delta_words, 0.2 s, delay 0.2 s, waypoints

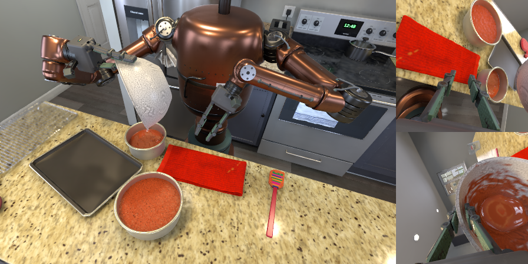R -191 315 612, 96 0 -29, 3 99 10, 18. L 49 576 592, -47 83 -31, -88 -41 24, 37. Camera 712, 3 70 72, 100 -4 0

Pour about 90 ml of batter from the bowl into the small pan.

R right 54 down 6 away 24 tipnear 6 cw 1 tipleft 14 close 17 L away 1 tipright 1 close 1
